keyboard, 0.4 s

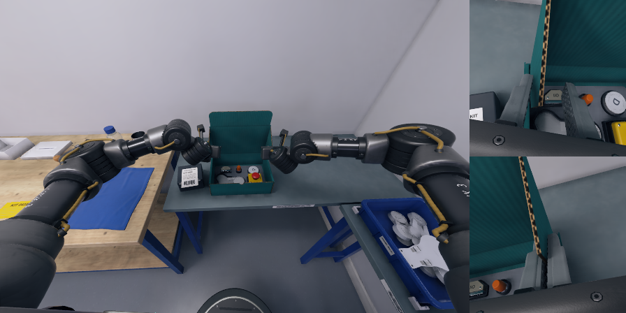R 162 476 555, -2 50 87, 100 1 1, 3. L -100 474 540, 12 64 76, 99 0 -16, 34. Base. Camera 1523, 0 69 72, 100 0 0

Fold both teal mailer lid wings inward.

R> d2 f21 s19 i9 z2 L> d2 f17 s22 e11 z5
